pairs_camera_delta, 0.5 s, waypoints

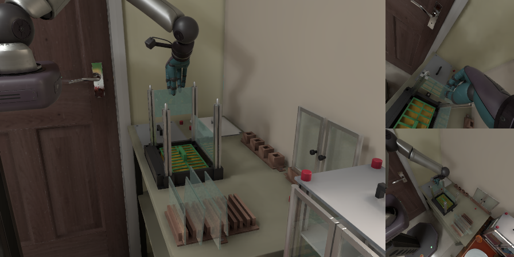R -68 -129 1134, -1 94 34, -28 -33 90, 0, tips 15 40 125, 21 55 126, 5 56 125, -13 56 121, -28 70 109. Base. Camera 506, -1 -94 -35

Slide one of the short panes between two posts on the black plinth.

position x=+1 y=+87 z=+31 rotation rx=-0.1 ry=+0.4 rz=+0.3 grip=-1 thumb thumb_x=-1 thumb_y=+6 thumb_z=-2 index index_x=-1 index_y=-4 index_z=-2 middle middle_x=+0 middle_y=-3 middle_z=-1 ring ring_x=+0 ring_y=+0 ring_z=+1 little little_x=+0 little_y=+0 little_z=+0 | base forward=+0 left=+0 turn_left=+0.0
